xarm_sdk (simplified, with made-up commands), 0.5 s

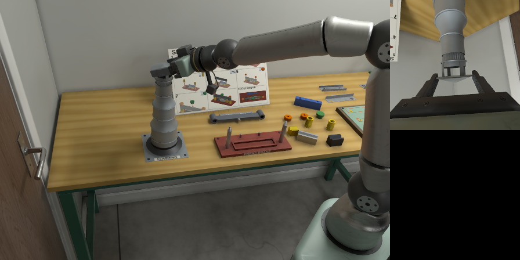R 675 78 305, 89 12 -44, -13 99 0, 76. Base. Camera 85 750 777, 45 -65 -62, -80 -60 5
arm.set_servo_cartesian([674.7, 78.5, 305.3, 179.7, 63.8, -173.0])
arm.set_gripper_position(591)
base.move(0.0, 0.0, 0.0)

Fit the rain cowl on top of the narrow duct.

arm.set_servo_cartesian([674.0, 78.7, 278.6, 180.4, 63.8, -172.3])
arm.set_gripper_position(514)
